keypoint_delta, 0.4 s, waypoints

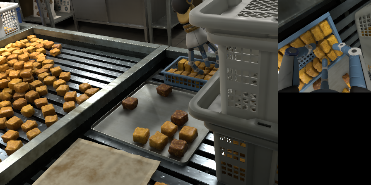R 208 520 1019, 34 91 -23, -11 -20 -97, 53, tips 0 -35 146, 28 16 146, -30 18 147. Base. Camera 590, -5 51 86, 100 10 0

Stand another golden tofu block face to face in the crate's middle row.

R500499500502502511499498491t500493501i503502501m497501500 B500500500
